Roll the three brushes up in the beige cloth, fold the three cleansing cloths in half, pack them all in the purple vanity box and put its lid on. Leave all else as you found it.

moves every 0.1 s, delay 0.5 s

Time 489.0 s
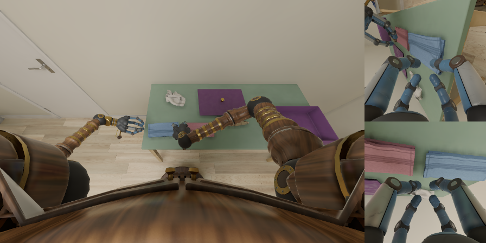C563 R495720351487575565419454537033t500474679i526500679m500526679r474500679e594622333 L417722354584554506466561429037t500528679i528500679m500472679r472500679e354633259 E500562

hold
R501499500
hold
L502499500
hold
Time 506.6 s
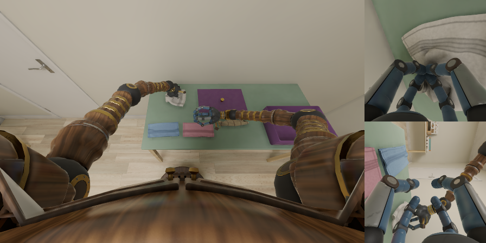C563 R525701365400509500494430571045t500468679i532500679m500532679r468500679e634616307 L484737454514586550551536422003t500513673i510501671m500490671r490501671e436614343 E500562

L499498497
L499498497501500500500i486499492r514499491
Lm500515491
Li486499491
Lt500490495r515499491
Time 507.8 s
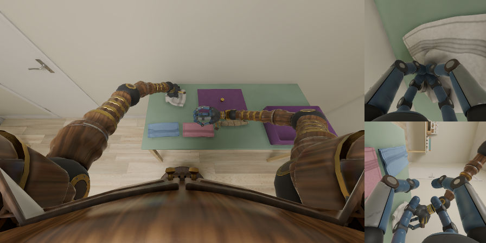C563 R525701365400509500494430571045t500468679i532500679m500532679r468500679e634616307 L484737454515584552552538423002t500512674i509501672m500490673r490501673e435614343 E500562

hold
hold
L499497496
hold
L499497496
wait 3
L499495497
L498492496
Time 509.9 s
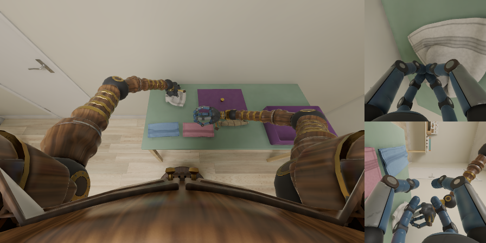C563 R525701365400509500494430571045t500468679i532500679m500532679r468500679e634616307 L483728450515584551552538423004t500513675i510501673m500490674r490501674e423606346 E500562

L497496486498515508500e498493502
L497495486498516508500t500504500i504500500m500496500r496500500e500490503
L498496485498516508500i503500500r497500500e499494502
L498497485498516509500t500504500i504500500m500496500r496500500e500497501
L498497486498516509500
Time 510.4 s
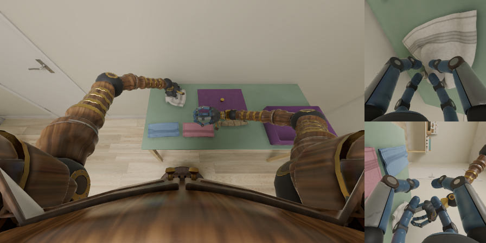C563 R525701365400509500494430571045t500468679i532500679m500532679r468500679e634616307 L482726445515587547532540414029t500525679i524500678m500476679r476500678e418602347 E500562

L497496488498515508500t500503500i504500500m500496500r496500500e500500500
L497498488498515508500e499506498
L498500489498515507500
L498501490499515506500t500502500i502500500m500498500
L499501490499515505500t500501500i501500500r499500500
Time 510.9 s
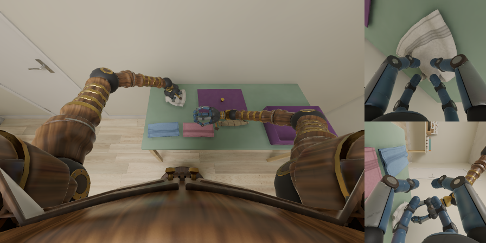C563 R525701365400509500494430571045t500468679i532500679m500532679r468500679e634616307 L481724437514591540499540409040t500530679i529500679m500471678r470500679e415597348 E500562

L498502490499515505500
L498503490499516506500
L498503490499516506500t500501500i501500500m500499500r499500500
L498503490499516505500
L498504491499515505500e501510497
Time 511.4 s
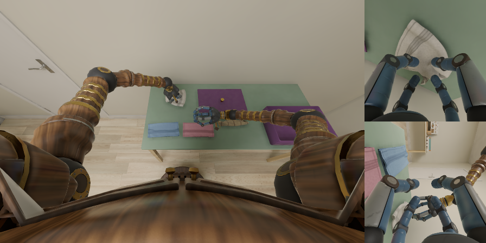C563 R525701365400509500494430571045t500468679i532500679m500532679r468500679e634616308 L481724432512593534467536413046t500533679i533500679m500467679r467500679e414596348 E500562

L498505491499515505500
L499505492500515505500t500501500i501500500m500499500r499500500
L498504493500514505500
L499504493499513505500
L499503494499512505500
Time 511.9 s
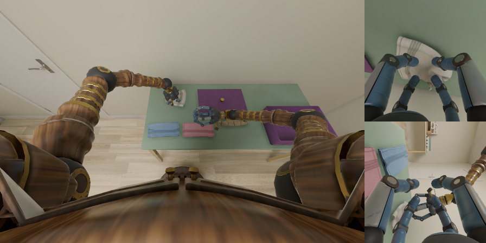C563 R525701365400509500494430571045t500468679i532500679m500532679r468500679e634616307 L480726427512595529439530426049t500534679i534500679m500466679r466500679e413595348 E500562

L499502495500511504500t500501500i501500500m500499500r499500500
L499501496500510503500
L499500497500508503500
L499499498500505502500
hold
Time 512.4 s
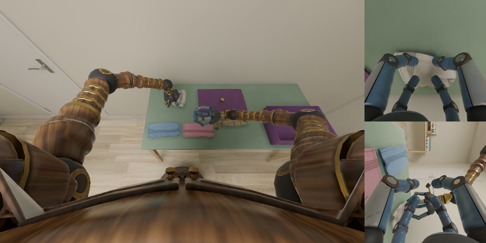C563 R525701365400509500494430571045t500468679i532500679m500532679r468500679e634616308 L480729423509597524419522445050t500535679i535500679m500465679r465500679e414597347 E500562

L499499499
hold
hold
hold
L499499499
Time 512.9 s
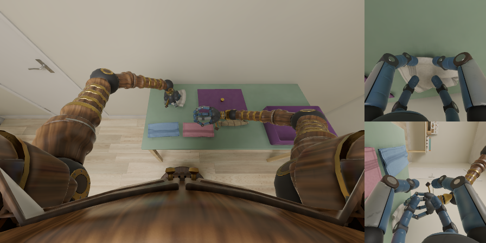C563 R525701365400509500494430571045t500468679i532500679m500532679r468500679e634616308 L479730422508597523411517458052t500536679i536500679m500464679r464500679e415597348 E500562

L499500500
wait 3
L499501499
L499503499e508505500
L500506499500501500500e510507500
L501508500
L501511499500501500500
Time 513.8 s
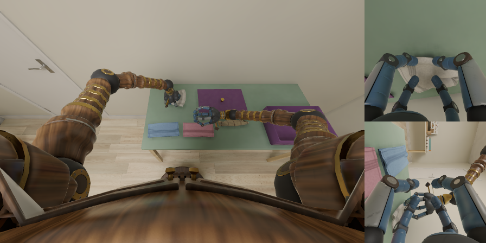C563 R525701365400509500494430571045t500468679i532500679m500532679r468500679e634616307 L479731423508597523411517458052t500536679i536500679m500464679r464500679e415598347 E500562

L500511500
L500510500500501500500
L500509500
L500507499501501499500
L500505499t500498500i498500500m500502500r502500500
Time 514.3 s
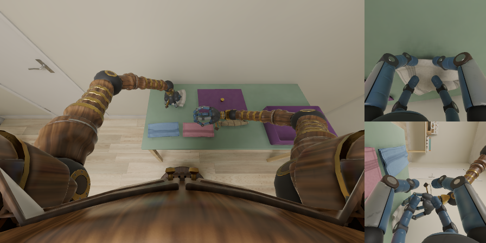C563 R525701365400509500494430571045t500468679i532500679m500532679r468500679e634616308 L480734423508597523411517459052t500536679i536500679m500464679r464500679e418600347 E500562

L499502499500501500500t500497499i494500498m500505498r505500498
L500501499t500498500i498500500m500502500r502500500
L500500499499500501500t500498499i497500499m500502499r503500499
Lt500493497i490500496m500509496r510500496
L499499498t500497501i497500501m500503501r503500501
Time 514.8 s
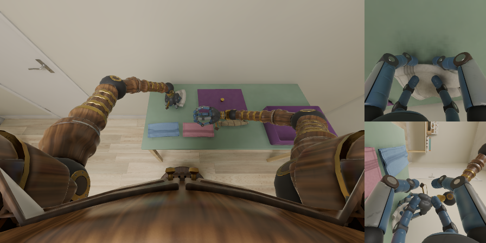C563 R525701365400509500494430571045t500468679i532500679m500532679r468500679e634616307 L480740424509597523410518460052t500536679i536500679m500464679r464500679e421605346 E500562

L498499498500500500500i498500502r501500502
L498499499499500500500t500499502i500500503m500499503r499500503
L499499499t500496501i496500501m500503501r504500501
Lt500495500i496500500m500505500r505500500
Lt500495500i495500500m500506500r506500500
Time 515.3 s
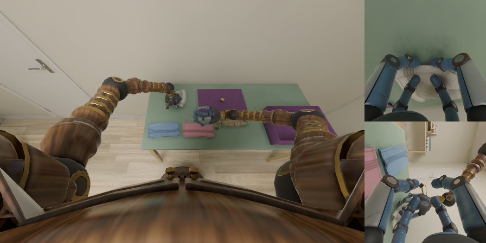C563 R525701365400509500494430571045t500468679i532500679m500532679r468500679e634616308 L481741424508597521409516461039t500530677i527500676m500471676r472500676e422606345 E500562

L499499499499500500500t500495500m500506500
Lt500492496i488500494m500511494r512500494
L499499498t500484492i477500487m500522488r523500487
Lt500481489i472500483m500526484r527500483
hold
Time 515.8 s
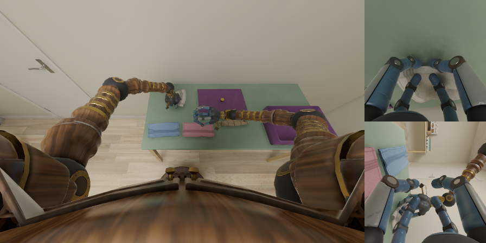C563 R525701365400509500494430571045t500468679i532500679m500532679r468500679e634616308 L480741424508598520409515461033t500526679i525500679m500473679r474500679e423607345 E500562

hold
Li483497489
hold
hold
hold
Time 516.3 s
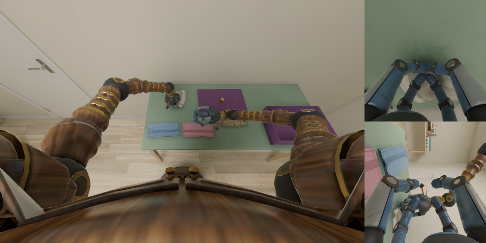C563 R525701365400509500494430571045t500468679i532500679m500532679r468500679e634616308 L480741424508598519409515460006t500514675i511503673m497488673r487498674e423607345 E500562

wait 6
L500497499
L500494499
L499491500500499500500
L499488500e503493504
L500485501500499500500
L500482501500499500500
L499480501500499500500
L499479501500498500500
L500478501
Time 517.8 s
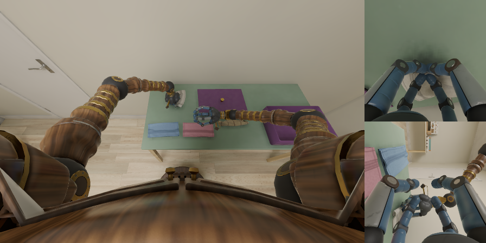C563 R525701365400509500494430571045t500468679i532500679m500532679r468500679e634616308 L480739424508598519410515460006t500514675i510504673m497489673r486498674e423606346 E500562

L500478500500499500500
L500478500500499500500e499487504
L500479499500498500500e498487503
L500478498499498500500e498488503
L499477496498498500500e498487503
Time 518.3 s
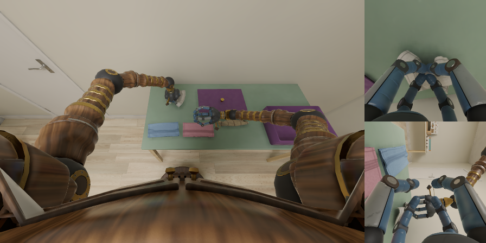C563 R525701365400509500494430571045t500468679i532500679m500532679r468500679e634616307 L481729425507598520411515457006t500514675i510504673m497489673r486498674e419598348 E500562

L499473495498497500500
L499471492498497500500
L499469491498497500500
L499469490498496501500e495480502
L499471490498496501500r520502488e497480502
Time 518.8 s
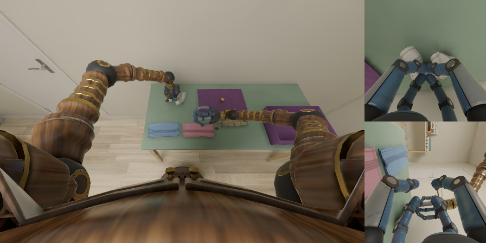C563 R525701365400509500494430571045t500468679i532500679m500532679r468500679e634616307 L481717425506598519412514455006t500514675i510504673m497489673r486498674e416590350 E500562

L499472490498497500500e497483502
L500475491498497500500
L500479491498497501500
L499485493498497500500
L499490496498498500500
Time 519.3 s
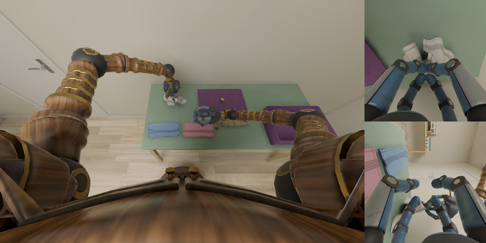C563 R525701365400509500494430571045t500468679i532500679m500532679r468500679e634616307 L481701421504598517415512448006t500514675i510504673m497489673r487498674e411578351 E500562

L499495498
hold
hold
hold
hold
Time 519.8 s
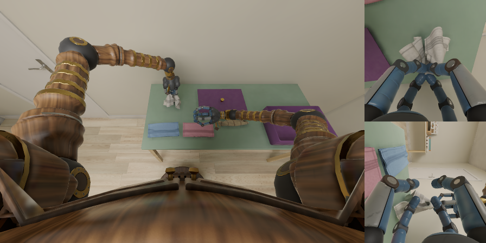C563 R525701365400509500494430571045t500468679i532500679m500532679r468500679e634616308 L481691418503599514418511443006t500514675i510504673m497489673r487498674e407569351 E500562

hold
hold
hold
hold
hold
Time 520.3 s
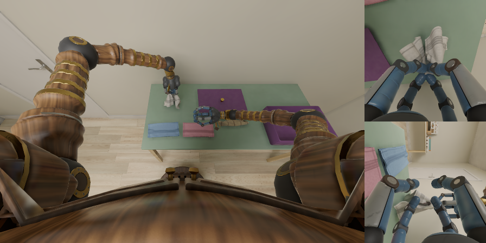C563 R525701365400509500494430571045t500468679i532500679m500532679r468500679e634616307 L481690417503599513418510443006t500514675i510504673m497489673r487498674e407569351 E500562

hold
hold
hold
hold
hold
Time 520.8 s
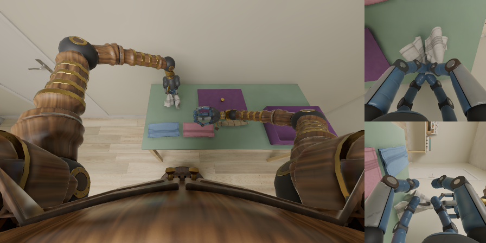C563 R525701365400509500494430571045t500468679i532500679m500532679r468500679e634616307 L481690417503599513418510443006t500514675i510504673m497489673r487498674e407569351 E500562

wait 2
L498496497500499499500
L498493495499499498500
L498488492499499497500
L499485488499499497500
L498481485498499496500e489490497
L498478484498498496500
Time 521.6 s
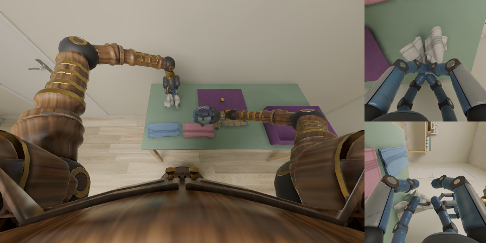C563 R525701365400509500494430571045t500468679i532500679m500532679r468500679e634616307 L481690417503599513418510443006t500514675i510504673m497489673r487498674e407569351 E500562

L498475483498498496500
L498475480497498496500
L498473480497499495500
L498474479497499495500e483489492
L498475480498498496500e485487492
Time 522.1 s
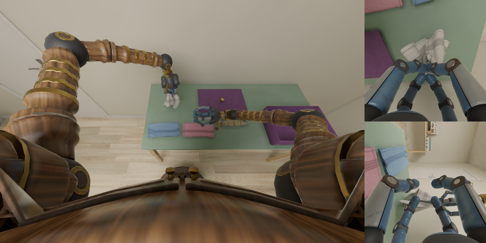C563 R525701365400509500494430571045t500468679i532500679m500532679r468500679e634616307 L481683412508599511420513441006t500515675i510504673m497489673r487498674e401564349 E500562

L498476480498498496500e486489492
L499479480497499496500e486494492
L499481482497499496500e488495493
L499485483498499496500
L499486484498499496500
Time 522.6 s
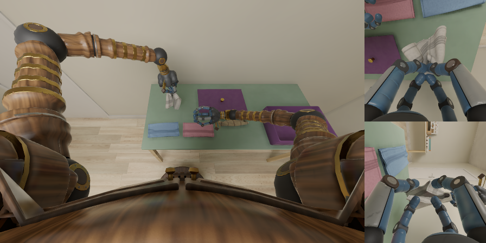C563 R526702365400509500494430571045t500468679i532500679m500532679r468500679e634617308 L481669402515598508424517438006t500515675i510504673m498489673r487498674e391557345 E500562

L499486483498499497500
L500486481498499497500i482496489
L500486481499499497500e490496493
L500487481499499497500e491494493
L500487481498499497500t500487492e491496493
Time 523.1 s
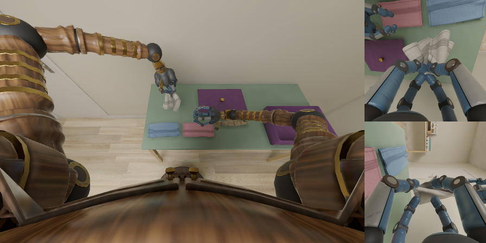C563 R525701365400509500494430571045t500468679i532500679m500532679r468500679e634616308 L481659392522597505427520435006t500515675i511504673m498489673r487498674e382550340 E500562

L499487481498499497500i482496488e489499492
L500488481498499496500e490497492
L500489481498499497500e491498493
L500489482498499497500e491500493
L500490484499499497500
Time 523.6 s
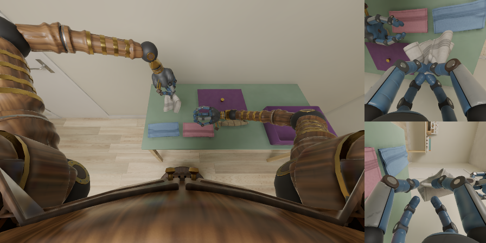C563 R525701365400509500494430571045t500468679i532500679m500532679r468500679e634616308 L481652383527596504429523433006t500515675i510504674m498488673r487498674e376546335 E500562

L500491486499499497500
L500492487
L500494488499499498500
L500495490499499497500
L500496493
